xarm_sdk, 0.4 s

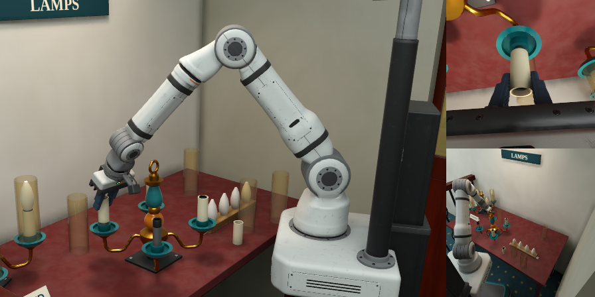R 659 45 184, 41 -24 -88, 50 86 0, 30. Camera 92 1384 809, 16 -94 -30, -98 -18 4
arm.set_servo_cartesian([658.9, 44.6, 184.4, -179.8, 28.5, 149.9])
arm.set_gripper_position(230)

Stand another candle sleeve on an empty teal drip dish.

arm.set_servo_cartesian([658.5, 45.4, 173.9, -179.8, 28.5, 149.8])
arm.set_gripper_position(192)
